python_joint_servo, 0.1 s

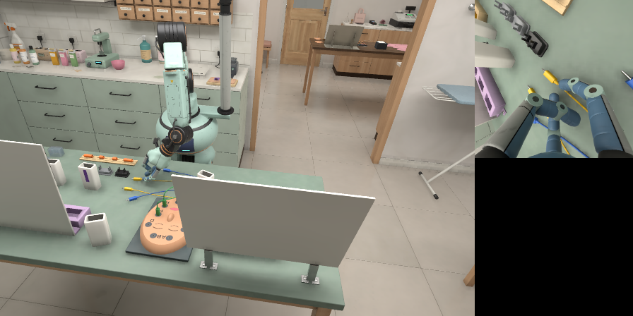R joints -15 35 120 -64 47 -23, 400 -49 33, 7 -64 -76, -8 76 -64, 26, tips 0 29 102, 15 9 146, -15 9 147. Torso joints 284. Base. Camera 1332 417 755, -84 -8 -54, -12 99 4
arm.servo_j([-0.265, 0.614, 2.096, -1.117, 0.827, -0.408])
arm.gripper.move(0.026)
arm.move_thumb(0.000, 0.029, 0.102)
arm.move_index(0.015, 0.009, 0.146)
arm.move_middle(-0.015, 0.009, 0.147)
torso.move(0.284)
base.move(0.000, 0.000, 0.000)

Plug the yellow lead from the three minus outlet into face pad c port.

arm.servo_j([-0.237, 0.642, 2.098, -1.165, 0.803, -0.377])
arm.gripper.move(0.027)
arm.move_thumb(0.000, 0.028, 0.102)
